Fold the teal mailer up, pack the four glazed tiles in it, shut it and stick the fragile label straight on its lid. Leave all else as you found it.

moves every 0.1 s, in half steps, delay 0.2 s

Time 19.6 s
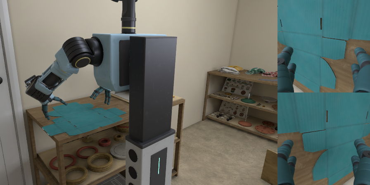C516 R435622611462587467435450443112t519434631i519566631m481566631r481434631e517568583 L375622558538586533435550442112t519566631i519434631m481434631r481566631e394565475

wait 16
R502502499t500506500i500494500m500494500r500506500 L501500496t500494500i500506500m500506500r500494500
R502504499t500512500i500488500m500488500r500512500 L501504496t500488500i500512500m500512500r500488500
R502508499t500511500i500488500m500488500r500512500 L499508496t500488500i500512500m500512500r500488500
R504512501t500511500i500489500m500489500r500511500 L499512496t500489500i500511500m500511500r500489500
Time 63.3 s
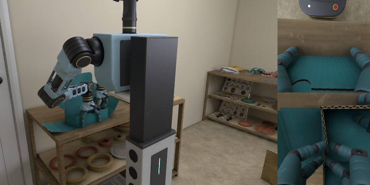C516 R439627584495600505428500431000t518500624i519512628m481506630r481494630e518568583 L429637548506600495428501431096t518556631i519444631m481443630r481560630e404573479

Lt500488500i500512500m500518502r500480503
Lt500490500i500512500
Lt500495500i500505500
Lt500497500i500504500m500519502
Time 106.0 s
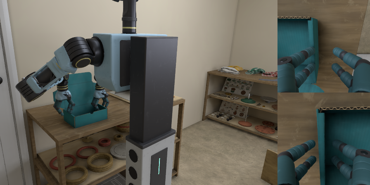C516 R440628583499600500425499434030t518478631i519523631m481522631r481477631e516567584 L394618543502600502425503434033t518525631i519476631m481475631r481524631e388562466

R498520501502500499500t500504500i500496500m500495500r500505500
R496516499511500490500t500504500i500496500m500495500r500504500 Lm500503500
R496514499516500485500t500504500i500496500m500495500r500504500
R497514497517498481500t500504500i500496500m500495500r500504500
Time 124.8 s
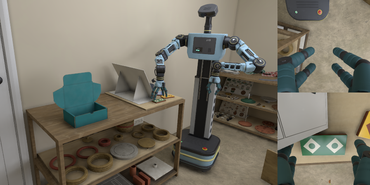C516 R545628655500600500578500562112t518434632i519566631m481566631r481434631e555555729 L656618663500600500584500446033t518525631i519475631m481476631r481524631e732560654

R501526502
R501516504
hold
hold
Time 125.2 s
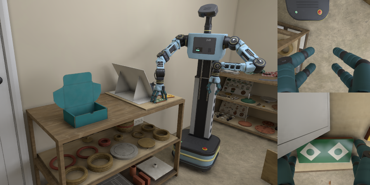C516 R545634655500600500578500562112t518434632i519566631m481566631r481434631e558557727 L656618663499600500584500446033t518525631i519475631m481476631r481524631e732560654

R500502502500502500500
Rt501500499
hold
Rt501505500i500495500m500494500r500505500
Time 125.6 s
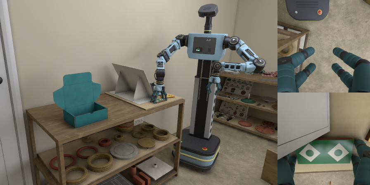C516 R545634655500600500578500562112t518434631i519566631m481566631r481434631e558557727 L656618663499600500584500446033t518525631i519475631m481476631r481524631e732560654

R501500502t500506500
Rt500506500i500494500r500505500
Rt500506500i500494500m500499500r500506500
Rt500500501i500499501r500506501
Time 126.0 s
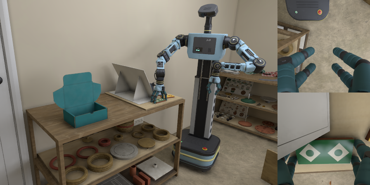C516 R545634655500600500579500562109t519438631i519564631m481564631r481436631e558557727 L656618663499600500584500446033t518525631i519475631m481476631r481524631e732560654

Ri500499501r500506501
Rt500515503i500477504m500477504r500520504
Rt500530502i500456502m500456503r500539503
Rt500543499i500438494m500438495r500558495
Rt500541499
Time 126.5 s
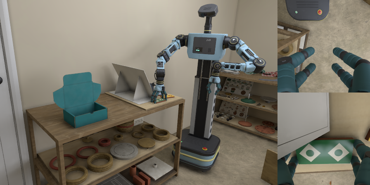C516 R545634655500600500579500562105t519440631i519562631m481562631r481440631e558557727 L656618663499600500584500446033t518525631i519475631m481476631r481524631e732560654

R500498502t500538500i500443496m500443497r500554496
R501488502t500535500i500446497m500446498r500551497
R504474501500498500500t500533501i500448498m500449499r500548498
R519456496500488500500t500532501i500450499m500451500r500546499
R538448495500478500500t500531501i500452499m500452500r500544499
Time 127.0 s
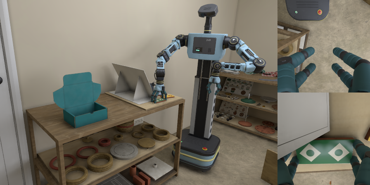C516 R545634655500600500579500562103t519442631i519561631m481562631r481442632e558557727 L656618663499600500584500446033t518525631i519475631m481476631r481524631e732560654

R560458516500472500500t500530502i500453500m500454501r500543500
R574476542500468500500t500529501i500454500r500542500
R571492574500466500500i500455501m500456501r500541501
R554498593500462498500t500528502i500456501r500540501e459506579
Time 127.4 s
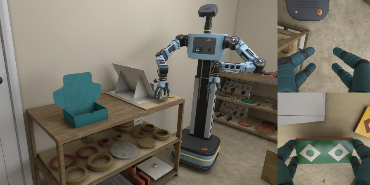C516 R552626655499600500570501571104t519441631i519561631m481562631r481441631e555556730 L656618663499600500584500446033t518525631i519475631m481476631r481524631e732560654

R526500607500460498500m500457501r500539501e455496588
R502500612502460499500t500527502i500458501m500458502r500538501
R484500611502462499500t499526502i500459501m500459502r500537501
R474500611502464499500
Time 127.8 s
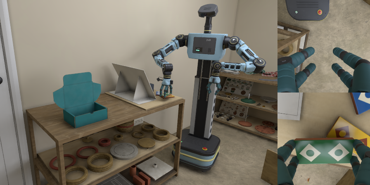C516 R561626670499600499553502585104t519441631i519561631m481562631r481441631e548557743 L656618663499600500584500446033t518525631i519475631m481476631r481524631e732560654

R468500610502464499500i500460501m500460502r500536501
R467500612502464499500i500460502r500535502
R467506612502466499500t500525502i500461502m500461502
R469510606502468499500
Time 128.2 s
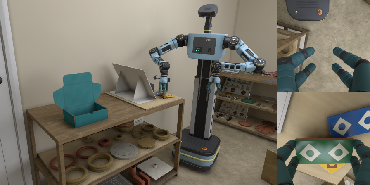C516 R556626689499600499533501595104t518441631i519561631m481562631r481441631e542553760 L656618663499600500584500446033t518525631i519475631m481476631r481524631e732560654

R477522581502474499500
R486528552500482500500
R494528525
R498520510
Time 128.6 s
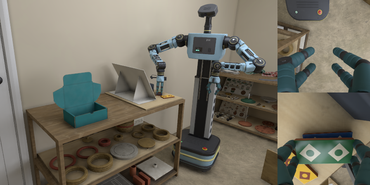C516 R551628706500600500515500599104t519441631i519561631m481562631r481441631e539547776 L656618663499600500584500446033t518525631i519475631m481476631r481524631e732560654

R500510502502500500500
Ri500462502m500462502r500534502
hold
hold
